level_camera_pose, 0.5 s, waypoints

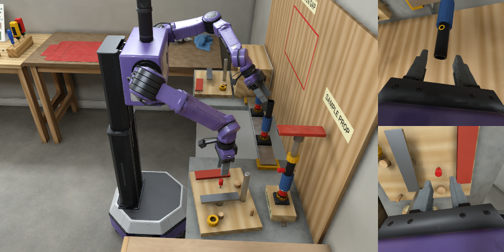R 145 878 886, 0 100 0, -22 0 97, 35. L 355 733 1199, 59 75 -30, 46 0 89, 52. Base. Camera 1808, 1 60 80, 100 -1 0
R536719471500600500478500597035 L589683550559575470546500589052 B500500500

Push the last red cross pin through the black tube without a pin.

R536736470500600500478500597035 L596692546
